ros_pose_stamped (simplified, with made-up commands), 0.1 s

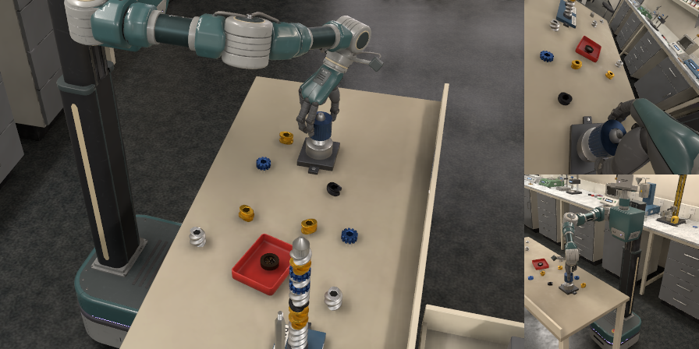R 526 23 884, 2 1 -100, -52 -86 -2, 64, tips 15 7 124, 23 86 126, 7 86 125, -10 41 66, -22 39 59. Base. Camera 852 -1352 1919, -25 72 -65, 95 32 -1
pose: {position: {x: 0.5256, y: 0.0235, z: 0.8838}, orientation: {x: -0.963, y: 0.269, z: -0.006, w: 0.009}}
gripper: {position: 0.0641}
thumb: {thumb_x: 0.0154, thumb_y: 0.0072, thumb_z: 0.1244}
index: {index_x: 0.0233, index_y: 0.0861, index_z: 0.1256}
middle: {middle_x: 0.0066, middle_y: 0.0865, middle_z: 0.1250}
ring: {ring_x: -0.0097, ring_y: 0.0407, ring_z: 0.0657}
little: {little_x: -0.0217, little_y: 0.0394, little_z: 0.0588}
base: {forward: 0.0000, left: 0.0000, turn_left: 0.000}

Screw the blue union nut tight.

pose: {position: {x: 0.5256, y: 0.0229, z: 0.8842}, orientation: {x: -1.000, y: 0.019, z: -0.005, w: 0.006}}
thumb: {thumb_x: 0.0154, thumb_y: 0.0067, thumb_z: 0.1244}
index: {index_x: 0.0233, index_y: 0.0859, index_z: 0.1256}
middle: {middle_x: 0.0066, middle_y: 0.0863, middle_z: 0.1249}
ring: {ring_x: -0.0097, ring_y: 0.0400, ring_z: 0.0657}
little: {little_x: -0.0207, little_y: 0.0394, little_z: 0.0598}
base: {forward: -0.0001, left: -0.0001, turn_left: 0.000}
